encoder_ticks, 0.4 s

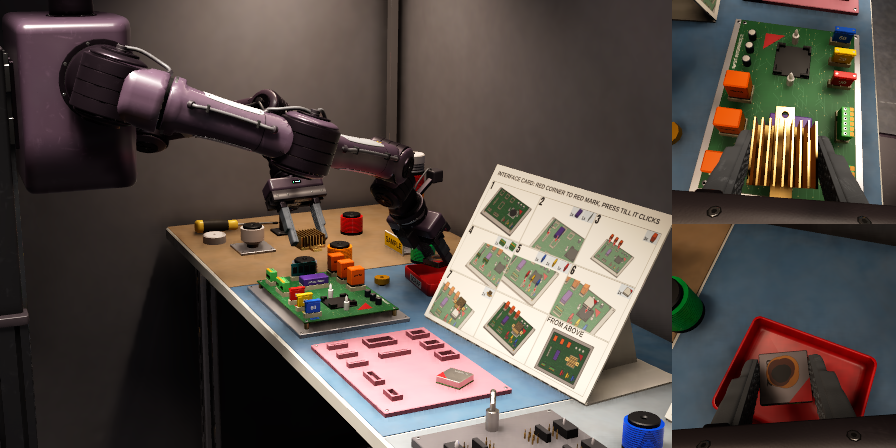R joints 71 15 -90 56 -36 -20 -84, 723 -22 58, 58 24 -78, 38 -93 0, 40. L joints 43 39 -49 100 -71 -7 -135, 473 30 109, 5 -64 -77, -100 -8 0, 50. Torso joints 805. Base. Camera -169 -1740 643, 35 90 -26, 93 -37 0
2861,2219,1027,2685,1640,1818,1089,40,2538,2489,1495,3188,1239,1965,511,50,805,0,0,2048

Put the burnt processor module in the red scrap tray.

2843,2203,1016,2651,1668,1830,1074,25,2538,2489,1495,3188,1239,1965,511,35,805,0,0,2048
